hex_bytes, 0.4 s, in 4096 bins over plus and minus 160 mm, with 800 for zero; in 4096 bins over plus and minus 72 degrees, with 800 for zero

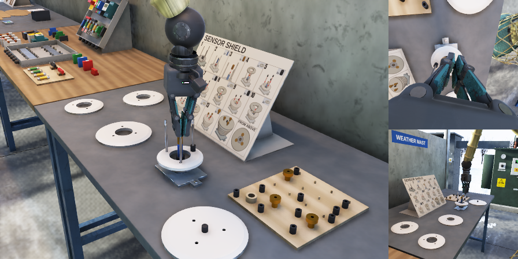R -31 401 854, -5 100 -1, -97 -5 -23, 7. Camera 555, 0 43 90, 100 0 0

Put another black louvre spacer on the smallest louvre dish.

7F87FDA158407FB80DFFF
